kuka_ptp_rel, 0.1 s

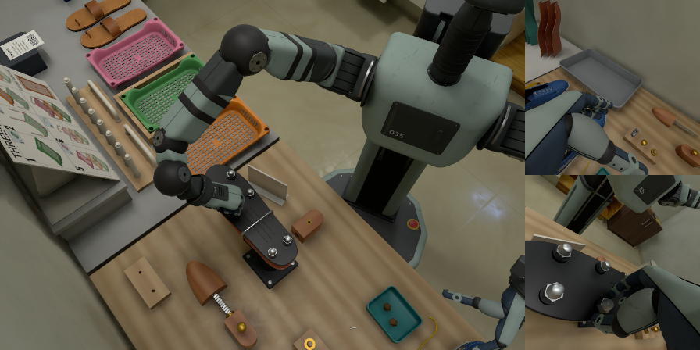R joints 139 27 -16 82 -52 -76 -99, 441 -320 187, 1 0 -100, -50 87 -1, 17, tips 13 19 105, 13 59 106, 6 36 62, -8 34 55. L joints 145 50 65 111 57 -9 36, 530 155 355, 24 -75 -61, -78 -53 33, 81, tips 13 10 103, 18 -89 104, 3 -89 105, -11 -90 102. Torso joints 673. Base. Camera 775 -75 1093, -43 -21 -88, -43 90 0

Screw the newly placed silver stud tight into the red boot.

R: PTP_REL {A1 -2.19, A2 -1.76, A3 1.01, A4 -2.54, A5 -3.56, A6 -4.85, A7 -4.52}
R: GRIP(10.3)
R: SET_thumb({thumb_x 0.0, thumb_y 3.0, thumb_z 0.0})
R: SET_index({index_x 0.0, index_y -3.0, index_z 0.0})
